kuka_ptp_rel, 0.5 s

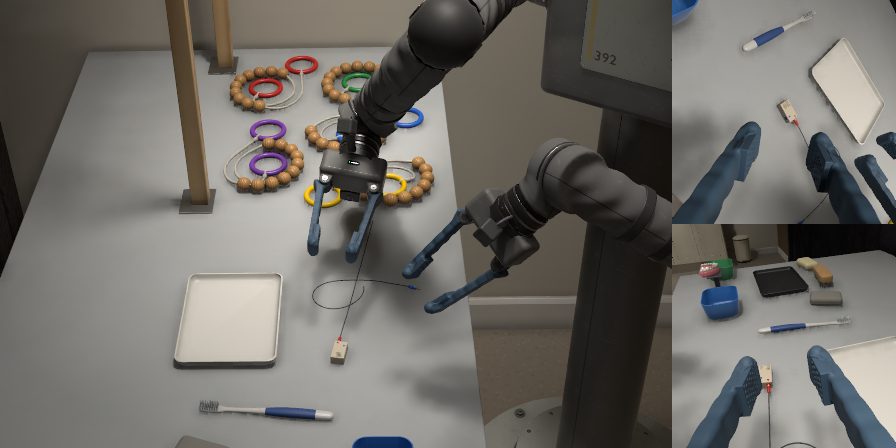R joints 103 -13 146 132 104 139 145, 513 -285 120, 90 31 -31, 36 -93 11, 41. L joints 53 15 -54 105 -158 91 28, 560 -102 157, 36 -58 -73, -33 -81 48, 40. Camera 1578 447 1146, -66 -45 -61, -55 84 -3

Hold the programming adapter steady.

R: PTP_REL {A1 -5.52, A2 -3.98, A3 -0.36, A4 -9.33, A5 9.15, A6 -8.92, A7 13.09}
L: PTP_REL {A1 11.09, A2 -10.58, A3 -12.14, A4 -18.61, A5 0.44, A6 3.29, A7 18.28}
